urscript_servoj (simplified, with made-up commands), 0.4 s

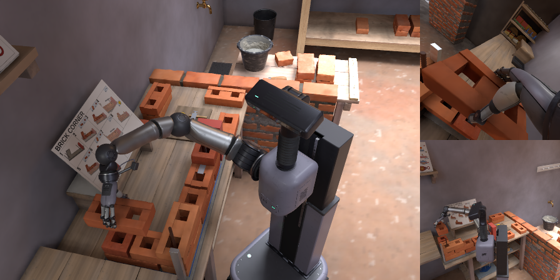R joints 134 55 53 66 -40 -73 -27, 553 -282 319, -11 19 -98, 82 57 2, 81, tips 13 -12 101, 18 99 98, 3 98 100, -11 99 97. Torso joints 679. Base. Camera 727 461 1344, -42 -55 -72, -74 67 -7
servoj([2.3424, 0.9589, 0.9247, 1.1482, -0.7066, -1.2692, -0.4796])
rq_move(0)
set_thumb([0.013, -0.012, 0.101])
set_index([0.018, 0.099, 0.098])
set_middle([0.003, 0.098, 0.100])
set_ring([-0.011, 0.099, 0.097])
set_torso([0.679])
set_base([0.000, 0.000, 0.0000])

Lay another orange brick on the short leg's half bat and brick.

servoj([2.2323, 1.0729, 0.8572, 1.3406, -0.7336, -1.0299, -0.5481])
set_thumb([0.013, 0.017, 0.105])
set_index([0.018, 0.085, 0.103])
set_middle([0.004, 0.087, 0.102])
set_ring([-0.011, 0.095, 0.098])
set_base([0.000, 0.000, 0.0003])
